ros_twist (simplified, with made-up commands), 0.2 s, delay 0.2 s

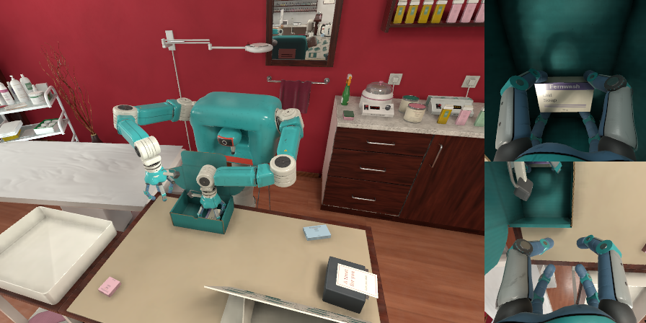R 506 -145 173, -2 1 -100, 78 -63 -2, 51, tips 0 -32 123, 32 0 123, 0 32 123, -32 0 123. L 430 25 28, 0 0 -100, -64 -77 0, 72, tips 0 44 123, 43 0 123, 0 -41 123, -40 0 123. Base. Camera 1104 423 817, -78 -29 -56, -32 95 -4

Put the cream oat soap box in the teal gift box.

right_twist: {linear: {x: 0.000, y: 0.000, z: 0.000}, angular: {x: 0.00, y: 0.00, z: 0.00}}
right_gripper: {position: 0.050}
right_thumb: {thumb_x: 0.000, thumb_y: 0.000, thumb_z: 0.000}
right_index: {index_x: 0.000, index_y: 0.000, index_z: 0.000}
right_middle: {middle_x: 0.000, middle_y: 0.000, middle_z: 0.000}
right_ring: {ring_x: 0.000, ring_y: 0.000, ring_z: 0.000}
left_twist: {linear: {x: 0.000, y: 0.000, z: 0.000}, angular: {x: 0.00, y: 0.00, z: 0.00}}
left_gripper: {position: 0.060}
left_thumb: {thumb_x: 0.000, thumb_y: 0.055, thumb_z: 0.005}
left_index: {index_x: 0.105, index_y: -0.005, index_z: 0.020}
left_middle: {middle_x: -0.015, middle_y: -0.105, middle_z: 0.020}
left_ring: {ring_x: -0.095, ring_y: -0.005, ring_z: 0.020}
cmd_vel: {linear: {x: 0.000, y: 0.000}, angular: {z: 0.00}}
